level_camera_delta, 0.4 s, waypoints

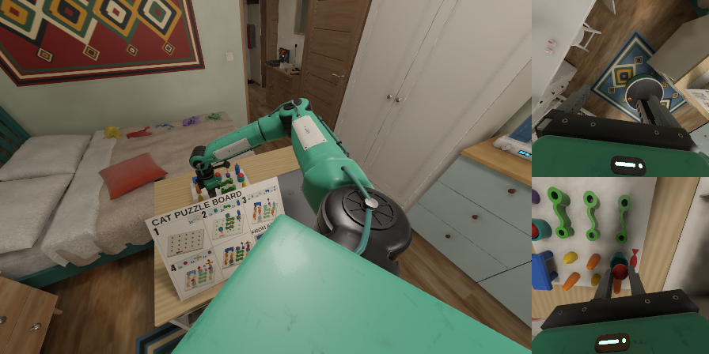R -239 606 527, 0 100 0, 64 0 -77, 28. L -643 248 -195, 0 100 0, 57 0 82, 110. Base. Head -55 43. Camera 694, 0 68 73, 100 0 0

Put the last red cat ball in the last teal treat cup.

R500509500500500500472 L501500501500500500500 B500500501
